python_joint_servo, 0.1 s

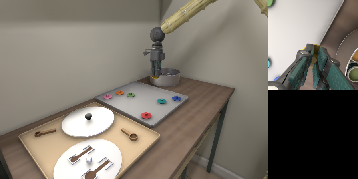R joints 147 24 7 98 -29 -53 22, 758 -360 114, 0 1 -100, -18 -98 -1, 11. Torso joints 479. Base. Camera 547 554 408, 34 -85 -40, -93 -36 -1
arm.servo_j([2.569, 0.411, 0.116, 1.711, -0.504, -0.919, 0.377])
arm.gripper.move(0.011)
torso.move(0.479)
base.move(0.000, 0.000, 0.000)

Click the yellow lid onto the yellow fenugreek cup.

arm.servo_j([2.589, 0.424, 0.049, 1.679, -0.479, -0.937, 0.448])
arm.gripper.move(0.000)
